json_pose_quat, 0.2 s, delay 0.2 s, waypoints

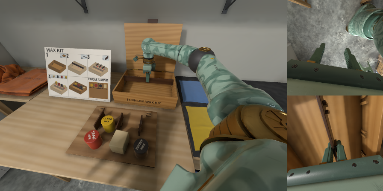R 589 -513 72, -1 0 -100, 57 -82 -1, 11. L 378 240 238, -1 0 -100, -94 -34 1, 54. Base. Head -46 40. Camera 192 -61 436, 53 -55 -64, -72 -70 0
{"right": {"position": [0.589, -0.513, 0.072], "rotation": [0.003, -0.954, -0.300, 0.002], "gripper": 0.011}, "left": {"position": [0.378, 0.240, 0.238], "rotation": [0.000, 0.820, -0.572, -0.004], "gripper": 0.054}, "base": [0.000, 0.000, 0.000], "head": [-0.802, 0.699]}

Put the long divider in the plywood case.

{"right": {"position": [0.589, -0.513, 0.061], "rotation": [0.001, -0.953, -0.304, 0.006], "gripper": 0.000}, "left": {"position": [0.378, 0.239, 0.238], "rotation": [-0.002, 0.821, -0.570, -0.004]}, "base": [0.000, 0.000, 0.001], "head": [-0.803, 0.702]}
